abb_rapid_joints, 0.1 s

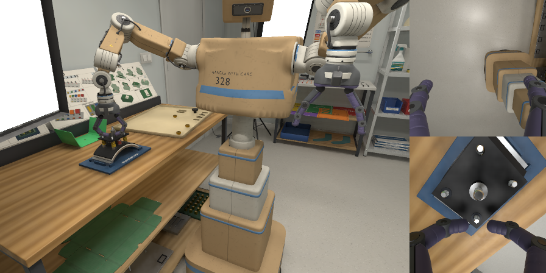R joints -46 135 18 101 -47 21 6, 377 -446 120, 0 0 -100, -64 77 0, 23, tips 0 -20 130, 0 19 131. L joints 144 35 -134 100 -75 38 -126, 389 332 285, 0 0 -100, 0 -100 0, 126, tips 0 75 146, 0 -74 147. Torso joints 501. Base. Camera 1020 303 485, -83 -41 -38, -44 90 -2
T_ROB_R: MoveAbsJ [-46.2,135.0,18.5,101.5,-47.4,20.7,6.4], vmax, fine, tool0;
T_ROB_R: g_MoveTo 22.6;
T_ROB_R: Set_thumb [0.0,-19.9,130.4];
T_ROB_R: Set_index [0.0,19.3,130.8];
T_ROB_L: MoveAbsJ [143.5,35.0,-133.6,100.4,-74.5,38.4,-125.6], vmax, fine, tool0;
T_ROB_L: g_MoveTo 126.1;
T_ROB_L: Set_thumb [0.0,74.6,146.0];
T_ROB_L: Set_index [0.0,-74.0,146.6];
Set_torso [501.0];
Set_base [0.0,0.0,0.0];

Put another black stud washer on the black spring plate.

T_ROB_R: MoveAbsJ [-38.9,136.1,17.6,102.4,-51.3,26.0,4.2], vmax, fine, tool0;
T_ROB_R: Set_thumb [0.0,-19.1,130.4];
T_ROB_R: Set_index [0.0,19.4,130.7];
Set_base [0.1,0.0,0.0];
